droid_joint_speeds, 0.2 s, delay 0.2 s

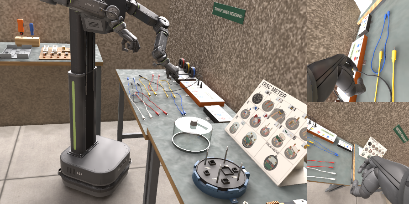R joints 31 109 -39 136 75 -42 36, 393 -345 357, 0 0 -100, 99 17 0, 12, tips 14 22 91, 14 56 91, 5 37 63, -8 34 56, -18 33 50. L joints 60 38 -105 103 8 -68 84, 491 143 86, 11 22 -97, -99 14 -8, 12, tips 14 -22 91, 14 -56 92, 5 -37 62, -8 -34 55, -18 -33 50. Torso joints 866. Base. Camera 983 -1646 731, -30 87 -40, 93 36 8

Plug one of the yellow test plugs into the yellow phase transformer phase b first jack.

[0.00, 0.00, 0.01, 0.00, 0.01, 0.00, -0.01, 0.85, 0.000, 0.000, 0.000, 0.000, 0.000, 0.000, 0.000, 0.000, 0.000, 0.000, 0.000, 0.000, 0.000, 0.000, 0.000, -0.27, -0.02, 0.14, 0.15, -0.14, -0.08, 0.68, 0.86, 0.000, 0.000, 0.000, 0.000, 0.000, 0.000, 0.000, 0.000, 0.000, 0.000, 0.000, 0.000, 0.000, 0.000, 0.000, -0.002, 0.000, 0.000, 0.00]
